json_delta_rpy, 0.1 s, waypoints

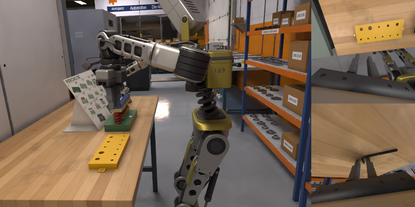R 459 -496 875, -36 -38 -85, 72 -69 0, 18. L 335 386 1083, 0 0 -100, -35 -94 0, 23. Base. Camera 133 1147 1283, 8 -96 -25, -100 -7 -4

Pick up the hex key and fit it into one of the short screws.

{"right": {"position": {"x": -0.2, "y": -0.4, "z": -1.5}, "rotation": {"roll": 0.1, "pitch": 0.0, "yaw": 0.1}, "grip": 0.00}, "left": {"position": {"x": 0.9, "y": -0.9, "z": 0.1}, "rotation": {"roll": 0.2, "pitch": 0.1, "yaw": -0.1}}, "base": {"forward": -1.0, "left": 0.0, "turn_left": 0.0}}
